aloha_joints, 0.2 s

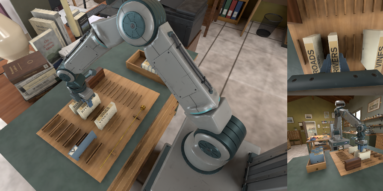R joints 12 44 25 93 -23 48 -67, 610 54 71, -1 0 -100, -100 0 1, 20. Torso joints 565. Base. Camera 156 260 697, 32 -50 -81, -86 -52 -2
[0.208, 0.772, 0.441, 1.630, -0.401, 0.843, -1.172, 0.18, 0.565, 0.000, 0.000, 0.000]

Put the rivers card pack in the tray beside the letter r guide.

[0.224, 0.735, 0.456, 1.626, -0.384, 0.882, -1.188, 0.00, 0.565, 0.000, 0.000, 0.000]
